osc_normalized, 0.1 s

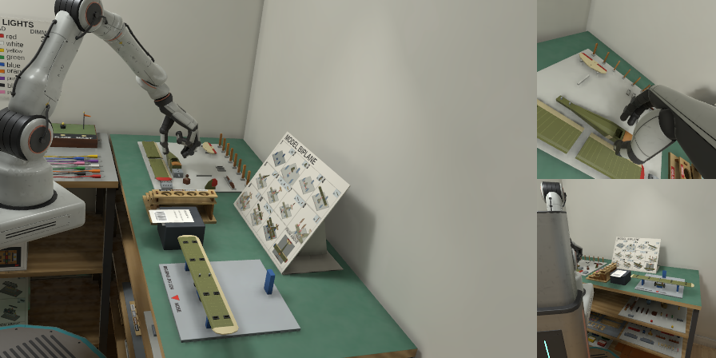R 686 109 78, -8 4 -100, 87 -49 -9, 46, tips 22 33 177, 34 100 178, 9 101 178, -14 57 94, -30 56 85. Base. Camera -599 -1291 793, 74 56 -38, 64 -75 16

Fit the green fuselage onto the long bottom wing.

[0.000, 0.000, 0.000, 0.000, 0.000, 0.000, 0.32, 0.000, 0.000, 0.000, 0.000, 0.000, 0.000, 0.000, 0.000, 0.000, 0.000, 0.000, 0.000, 0.000, 0.000, 0.000, 0.000, 0.000, 0.000]
